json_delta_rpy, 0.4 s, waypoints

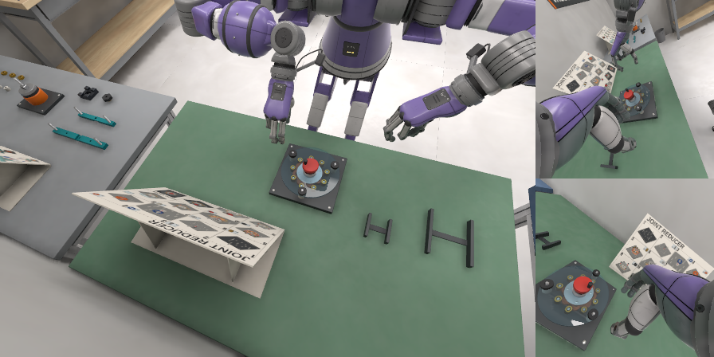R 456 -103 158, 1 0 -100, 100 4 1, 60, tips 15 9 124, 24 84 125, 6 84 125, -10 40 66. L 414 195 202, 0 0 -100, -42 91 0, 37, tips 15 -21 125, 24 -73 126, 6 -73 125, -10 -40 66. Base. Camera 877 59 696, -42 -24 -88, -36 93 -8

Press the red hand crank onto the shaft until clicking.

{"right": {"position": {"x": -25.1, "y": -64.3, "z": 26.9}, "rotation": {"roll": 0.0, "pitch": 0.5, "yaw": 15.7}, "thumb": {"thumb_x": 0.0, "thumb_y": -0.5, "thumb_z": 0.0}, "index": {"index_x": -0.1, "index_y": 0.5, "index_z": 0.0}, "middle": {"middle_x": -0.1, "middle_y": 0.4, "middle_z": 0.0}, "ring": {"ring_x": 0.0, "ring_y": 0.6, "ring_z": -0.4}}, "left": {"position": {"x": -0.1, "y": -0.1, "z": 0.0}, "rotation": {"roll": 0.1, "pitch": 0.0, "yaw": 0.0}, "grip": 0.38, "thumb": {"thumb_x": -0.1, "thumb_y": -0.1, "thumb_z": 0.0}, "index": {"index_x": 0.1, "index_y": -0.5, "index_z": 0.0}, "middle": {"middle_x": 0.0, "middle_y": 0.2, "middle_z": -0.1}, "ring": {"ring_x": 0.0, "ring_y": 0.0, "ring_z": 0.1}}}
